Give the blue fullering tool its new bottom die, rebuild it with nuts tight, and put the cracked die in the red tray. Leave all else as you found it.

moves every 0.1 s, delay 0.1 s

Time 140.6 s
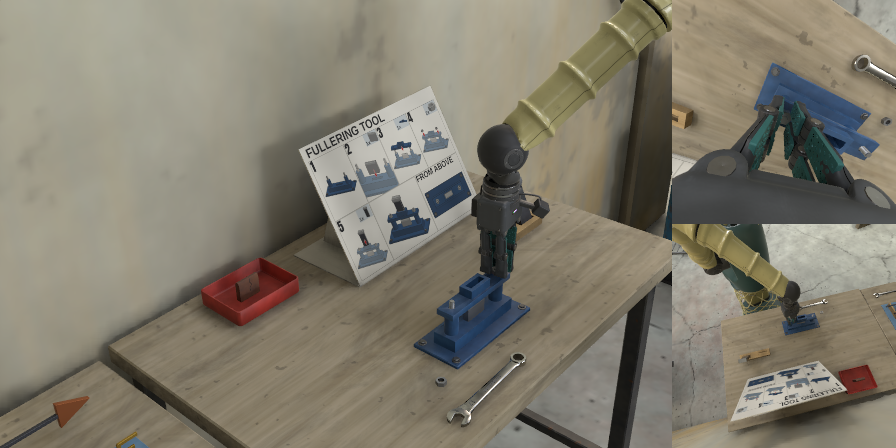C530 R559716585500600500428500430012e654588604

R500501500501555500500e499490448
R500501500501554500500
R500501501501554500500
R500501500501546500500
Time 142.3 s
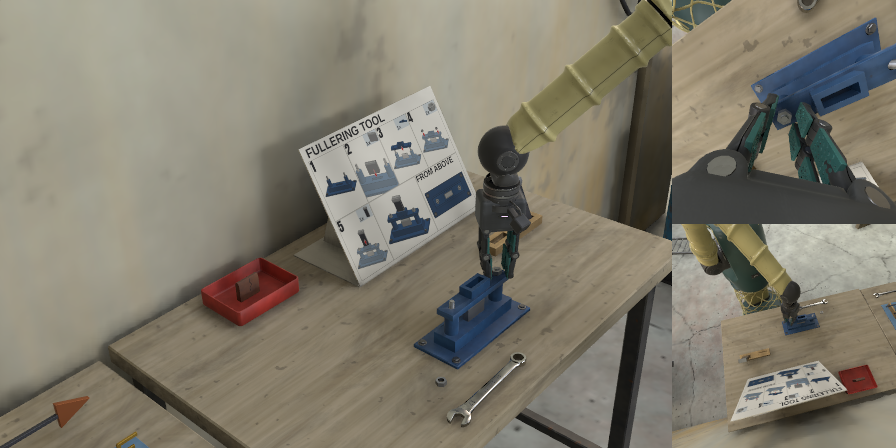C530 R559716585500600501401500484027e654585589

R500500499500446500500e500512552
R500500500500446500500
R500500501500445499500
R500500499500445499500
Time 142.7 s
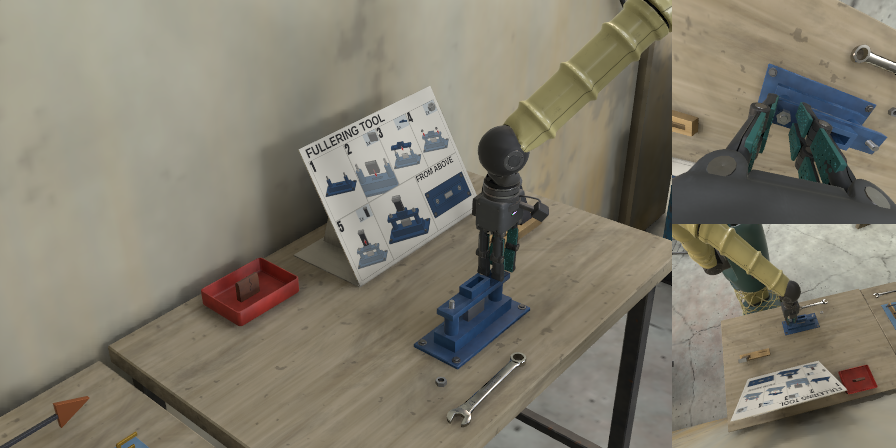C530 R559716586499600501453500412026e654592615

R500500499500446500500e496522546
R500500500500446500500
R500500500500446499500
R500500499500446499500e495527538
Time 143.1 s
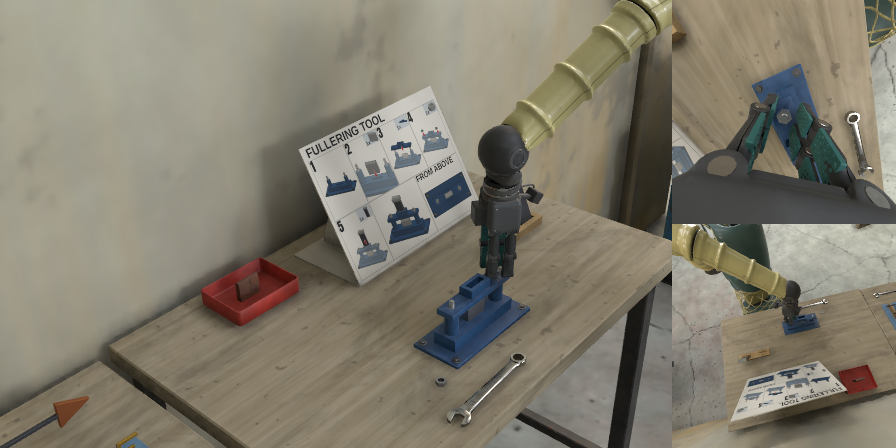C530 R559716585500600501523501403026e653599629

R500500499500446500500
R500501501500446500500
R500500499500445500500e494529530
R500500498500446499500
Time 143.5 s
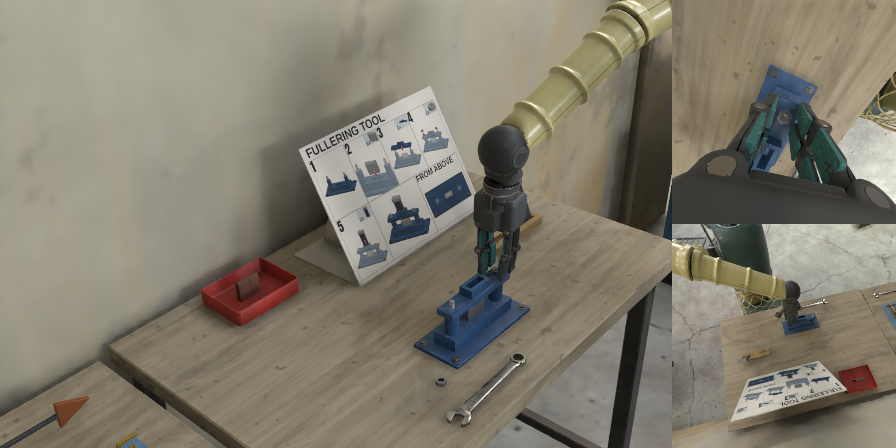C530 R559716585500600501591501459026e651613647

R500501500500446499500
R500500500500445500500e495527523
R500500499500446500500
R500500500500446500500e495526519
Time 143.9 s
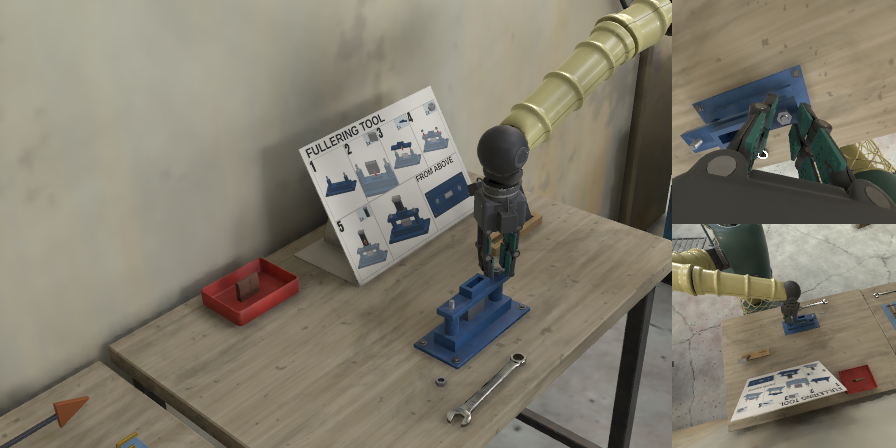C530 R559716585500600501592500539026e649624657

R500500500500445500500
R500500500500445500500e495524515
R500500499500446499500
R500500499500446499500e494523511
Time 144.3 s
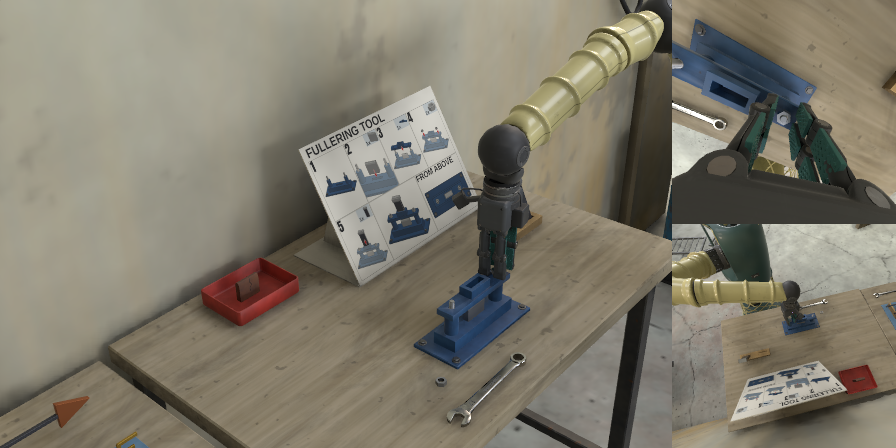C530 R559716585500600500534500594026e647634663

R500500500500453500480
R500501500500491500500e499505503
R500500499500532500500
R499500499500551500500e504480489
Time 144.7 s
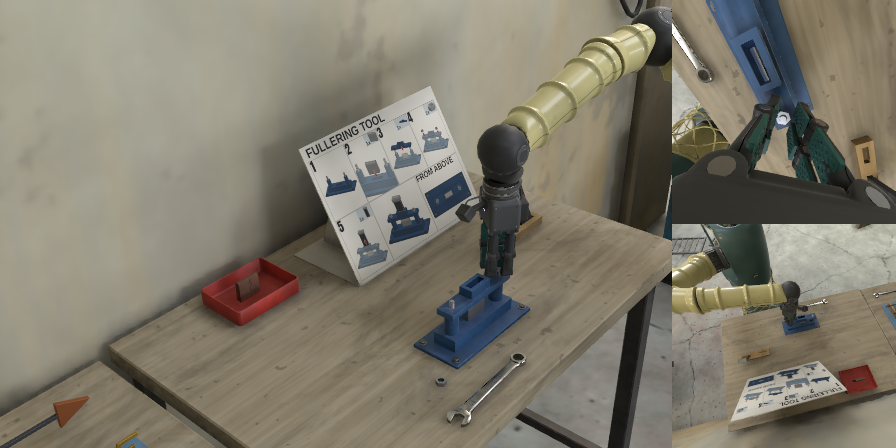C530 R559716585500600500499500600013e646636664

R500500500500555500500
R500500500500556500500e505477486
R500500499501556500500
R499500499501555500500e504476483
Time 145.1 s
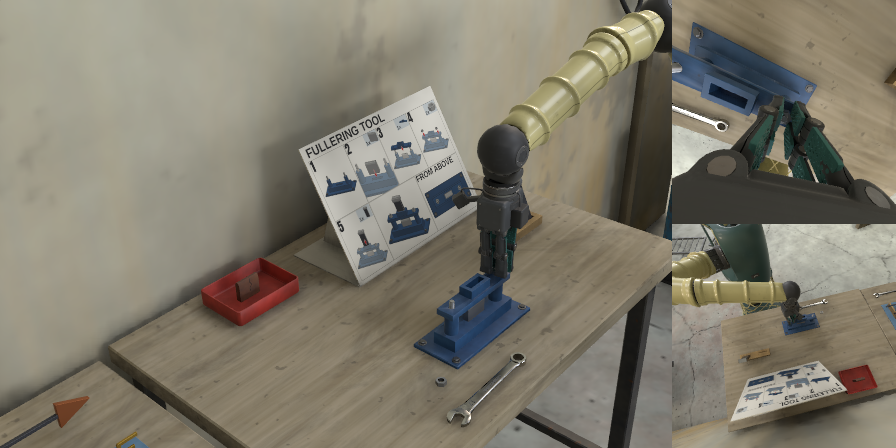C530 R559716585500600500572500569012e648626658

R499500499500555500500
R499500500500555501500e506475481
R500500500500554500500
R499500500500554500500e505474475
